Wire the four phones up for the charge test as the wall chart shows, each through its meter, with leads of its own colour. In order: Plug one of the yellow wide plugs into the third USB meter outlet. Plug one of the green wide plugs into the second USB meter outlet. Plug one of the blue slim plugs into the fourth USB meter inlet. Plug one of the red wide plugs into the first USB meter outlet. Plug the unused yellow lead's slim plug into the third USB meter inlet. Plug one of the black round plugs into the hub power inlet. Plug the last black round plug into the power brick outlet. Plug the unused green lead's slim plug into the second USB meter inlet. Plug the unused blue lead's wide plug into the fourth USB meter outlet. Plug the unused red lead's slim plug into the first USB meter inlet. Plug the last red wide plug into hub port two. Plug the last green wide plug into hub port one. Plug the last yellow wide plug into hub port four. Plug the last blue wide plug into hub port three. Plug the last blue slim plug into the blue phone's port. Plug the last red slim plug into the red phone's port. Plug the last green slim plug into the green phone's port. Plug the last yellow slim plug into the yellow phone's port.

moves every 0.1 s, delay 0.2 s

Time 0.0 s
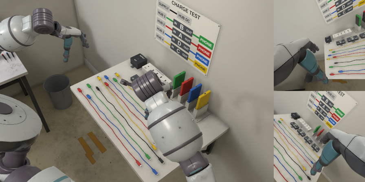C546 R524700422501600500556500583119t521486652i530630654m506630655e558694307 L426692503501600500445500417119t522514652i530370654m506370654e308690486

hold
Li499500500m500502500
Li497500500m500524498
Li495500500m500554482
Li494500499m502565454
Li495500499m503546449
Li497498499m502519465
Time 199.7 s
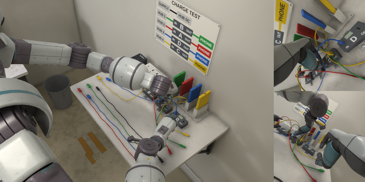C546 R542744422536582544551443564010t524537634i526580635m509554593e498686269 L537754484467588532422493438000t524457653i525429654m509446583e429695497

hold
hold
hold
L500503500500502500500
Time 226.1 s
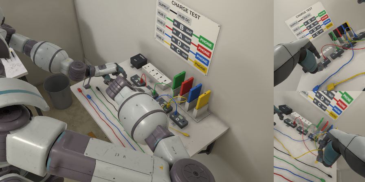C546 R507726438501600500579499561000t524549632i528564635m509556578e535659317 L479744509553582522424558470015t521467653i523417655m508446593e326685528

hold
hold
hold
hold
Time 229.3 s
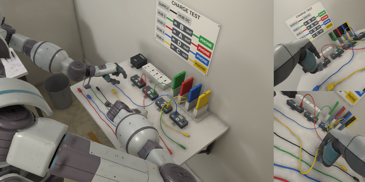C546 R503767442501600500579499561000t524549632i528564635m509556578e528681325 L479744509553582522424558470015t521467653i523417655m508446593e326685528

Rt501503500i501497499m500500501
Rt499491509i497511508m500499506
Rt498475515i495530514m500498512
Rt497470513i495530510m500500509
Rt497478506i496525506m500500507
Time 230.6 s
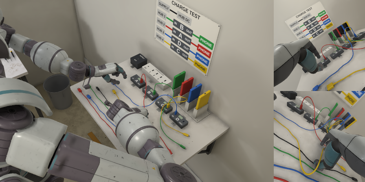C546 R503765443501600500579499562047t521514647i520607650m509554593e529680325 L479745509553582522424558470015t521467653i523417655m508446593e326685528

R500503498t500501499i501499501
R501497499t500504499i501497501
R501490499t502504502i501495501e503492501
R501486500t500502502i500495500e504490501
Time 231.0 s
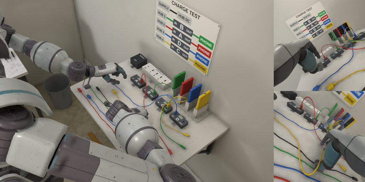C546 R503765442502600500579498561046t520514645i521607650m509554593e528681324 L479745509553582522424558470015t521467653i523417655m508446593e326685528

R500486500i500496499
R499487500t499500501
R500485500t501499501
R501480500
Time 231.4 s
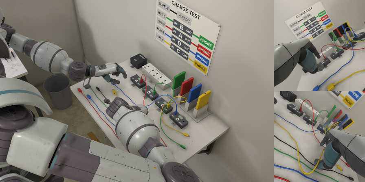C546 R503760442501600500579499561041t520516648i521601650m509554593e530677324 L479744509553582522424558470015t521467653i523417655m508446593e326685528

R500473499e505486499
R500470500t501499500e506484500
R500473501e505487500
R499483500e503493500
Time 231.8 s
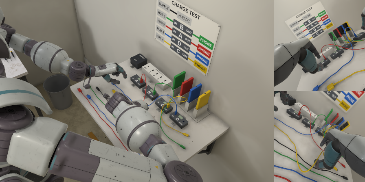C546 R503751442501600500579499561042t521515648i521601650m509554593e531674324 L480744509553582522424558470015t521467653i523417655m508446593e326685528

hold
R500499500
hold
hold
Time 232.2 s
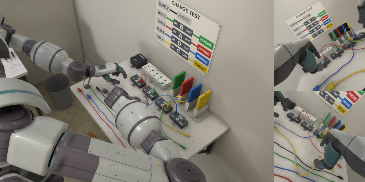C546 R503745442501600500579499561042t522515648i521601650m509554593e532671324 L479744509553582522424558470015t521467653i523417655m508446593e326685528

hold
hold
hold
hold
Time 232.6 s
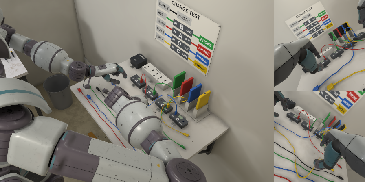C546 R503745442501600500579499561042t522515648i521601650m509554593e532671324 L479744509553582522424558470015t521467653i523417655m508446593e326685528

hold
hold
hold
hold
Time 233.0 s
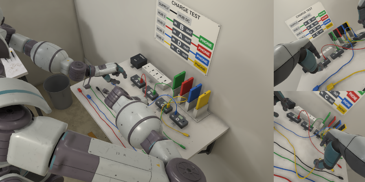C546 R503745442501600500579499561042t522515648i521601650m509554593e532671324 L479744509553582522424558470015t521467653i523417655m508446593e326685528

hold
hold
R510505484500504501500t500503496i501497496 L505488491493502501500t500497500i500502500
R521511468500507501500t502507489i502494490e495495466 L510476482487503503500t500496499
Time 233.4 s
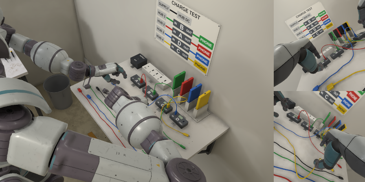C546 R503745442501600500579499561042t522515648i521601650m509554593e532671324 L479744509553582522424558470015t521467653i523417655m508446593e326685528

R529515456500509500500t502509486i503492487e492492455 L514468475483504503500t501492498i501506498m501500498
R530516453500510500500t501509490i502492491e490491455 L515473470482504504500t500501500i499500500m500499500
R530517452500511500500t501509495i502491496e489491454 L517479469482505503500t500497500i500503500m500499500
R530517453500511500500t500508499i501490499e488490457 L518487468482505503500t500493499i501507499m500500497
